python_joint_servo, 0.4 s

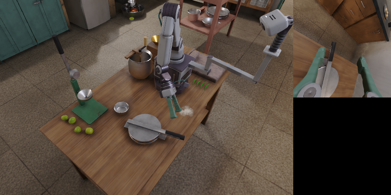R joints -19 31 139 126 38 -37, 342 232 202, 30 63 -71, 84 19 52, 90. Camera 869 465 924, -53 -41 -74, -62 79 0
arm.servo_j([-0.329, 0.545, 2.432, 2.203, 0.670, -0.641])
arm.gripper.move(0.090)

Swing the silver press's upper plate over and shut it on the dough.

finish()
